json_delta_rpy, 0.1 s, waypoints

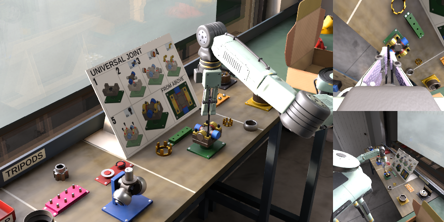R 621 99 175, 0 1 -100, 34 -94 -1, 4. Base. Camera 497 1368 876, 17 -86 -49, -98 -20 0

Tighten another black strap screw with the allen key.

{"arm": {"position": {"x": -5.2, "y": -20.9, "z": 4.6}, "rotation": {"roll": 0.0, "pitch": 0.0, "yaw": 8.0}, "grip": 0.00}, "base": {"forward": 0.0, "left": 0.3, "turn_left": 0.0}}
